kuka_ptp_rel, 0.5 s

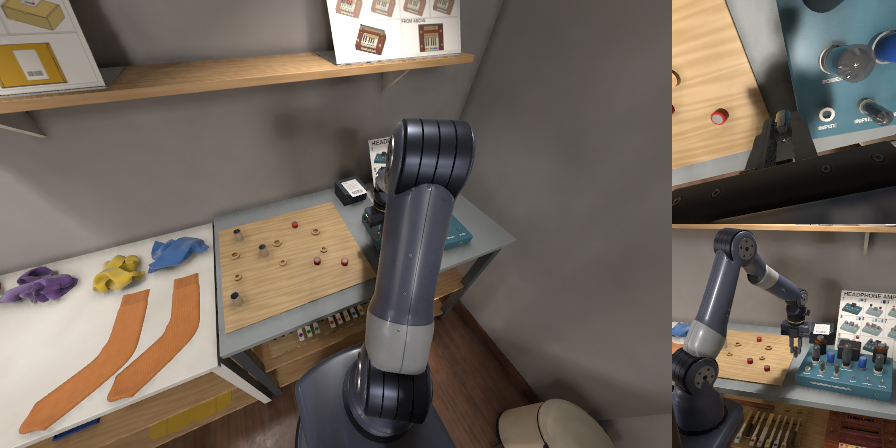R joints 29 35 89 1 56 -29, 455 -212 972, 1 1 -100, 0 -100 -1, 19. Torso joints 540. Base. Camera 16 123 1567, 65 -26 -72, -37 -93 0

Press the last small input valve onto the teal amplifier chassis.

PTP_REL {A1 7.12, A2 2.37, A3 -0.47, A4 -0.24, A5 -1.99, A6 -5.89}
GRIP(8.8)
